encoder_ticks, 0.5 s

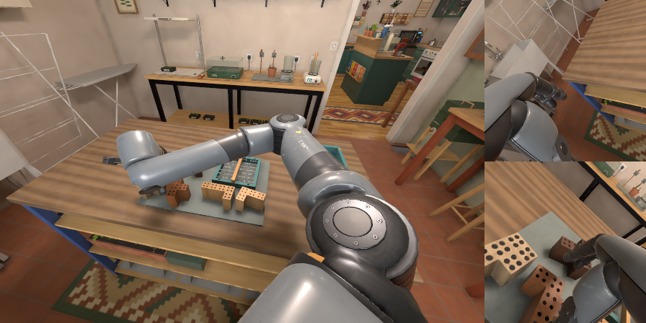R joints 69 57 -70 116 50 -102 116, 582 -137 118, 1 0 -100, 70 -71 1, 96, tips 17 -13 122, 29 106 123, 6 107 125, -13 40 67. L joints 44 70 -9 125 68 -102 48, 534 283 306, 0 0 -100, -100 0 0, 96, tips 17 13 122, 29 -106 123, 6 -107 125, -18 -107 121. Torso joints 631. Base. Head -42 40. Camera 112 -35 538, 56 -52 -64, -67 -74 1
2836,2693,1249,3371,2619,884,3372,96,17,-13,122,29,106,123,6,107,125,-13,40,67,2553,2841,1940,3471,2821,892,2589,96,17,13,122,29,-106,123,6,-107,125,-18,-107,121,631,0,0,2048,1568,2508

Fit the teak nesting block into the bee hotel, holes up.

2796,2675,1215,3351,2567,927,3391,88,17,-5,124,28,98,125,6,97,125,-13,40,66,2553,2841,1940,3471,2821,892,2589,96,17,13,122,29,-106,123,6,-107,125,-18,-107,121,632,0,0,2048,1569,2508
